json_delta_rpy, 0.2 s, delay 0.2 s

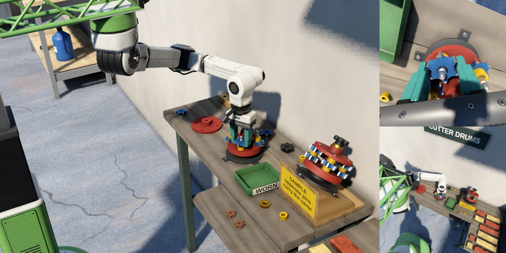R 690 -139 88, 0 0 -100, -48 88 0, 44. Base. Camera -23 -1310 990, 34 78 -52, 90 -44 -7

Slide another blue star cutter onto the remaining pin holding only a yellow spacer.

{"arm": {"position": {"x": -0.3, "y": -0.4, "z": -1.0}, "grip": 0.63}}
